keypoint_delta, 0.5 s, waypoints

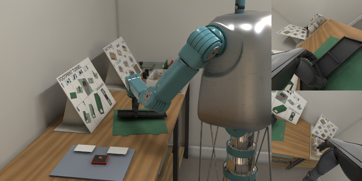R 332 481 1961, 0 100 0, -72 0 69, 96, tips 15 -12 123, 21 106 124, 4 106 125. L -18 697 1754, -3 100 2, 3 2 -100, 63, tips 15 -8 124, 21 -86 126, 4 -86 125. Base. Camera 733, -1 32 95, 100 3 0

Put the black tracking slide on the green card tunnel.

R500500500 L484514501499499515501500486t501485499i500510500m500506500 B500500500
